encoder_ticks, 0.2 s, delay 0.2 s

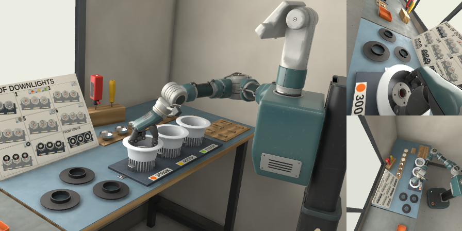R joints 76 56 -82 117 65 -57 28, 512 -97 73, 0 0 -100, 80 60 0, 38, tips 14 10 124, 15 81 125, 7 45 63, -10 43 56, -22 41 51. Torso joints 641. Base. Camera 1 1109 664, 30 -89 -33, -93 -35 9
2914,2690,1116,3383,2787,1402,2371,38,14,10,124,15,81,125,7,45,63,-10,43,56,-22,41,51,641,0,0,2048

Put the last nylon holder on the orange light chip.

2914,2690,1116,3383,2787,1402,2371,41,14,8,124,15,83,125,7,45,64,-10,43,57,-21,40,52,641,0,0,2048
